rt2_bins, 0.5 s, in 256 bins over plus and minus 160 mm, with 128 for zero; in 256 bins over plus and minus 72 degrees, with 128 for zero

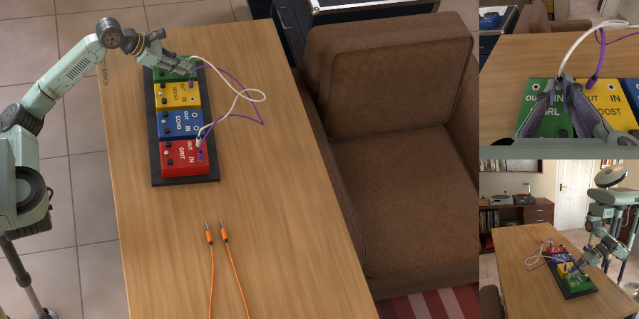R 687 457 94, 81 -6 -58, -7 -100 -1, 13. Base. Camera 468 -905 1540, 17 56 -81, 97 -21 6

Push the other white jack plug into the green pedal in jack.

0 128 128 135 128 128 128 255 128 128 128
